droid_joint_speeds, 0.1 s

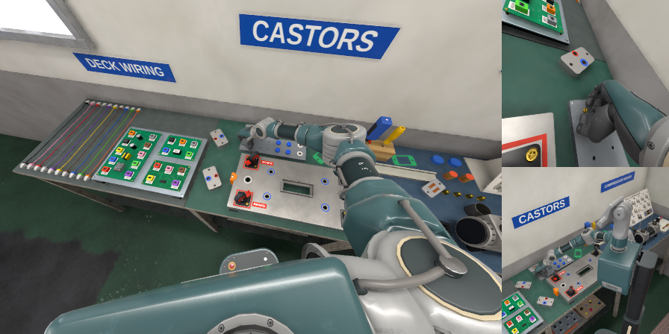R joints 63 26 -97 55 84 -23 -2, 658 -74 9, -3 5 -100, 83 55 0, 8, tips 18 30 106, 18 63 107, 6 44 74, -10 40 66, -21 39 59. Torso joints 794. Base. Head -10 60. Camera 127 -9 718, 49 -9 -87, -17 -98 0

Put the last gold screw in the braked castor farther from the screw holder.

[0.00, 0.00, 0.00, 0.00, 0.00, 0.00, 0.00, 0.97, 0.000, 0.000, 0.000, 0.000, 0.000, 0.000, 0.000, 0.000, 0.000, 0.000, 0.000, 0.000, 0.000, 0.000, 0.000, 0.000, 0.000, 0.000, 0.00, 0.00, 0.00]
